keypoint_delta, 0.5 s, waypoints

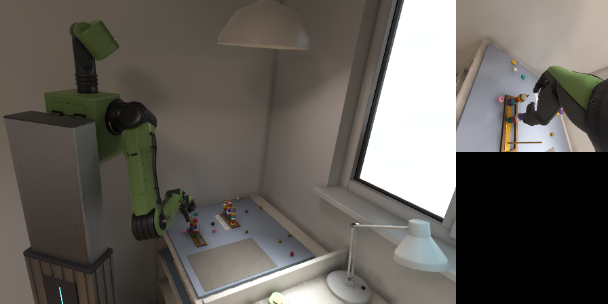R -133 740 1136, 32 93 15, -4 -14 99, 17, tips 17 24 107, 17 70 108, 6 44 74, -10 40 65. Base. Camera 1624, 2 33 94, 100 -7 0

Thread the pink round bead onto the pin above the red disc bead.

R455594502566466517539475522t500500500i500501500m500500500r500500500
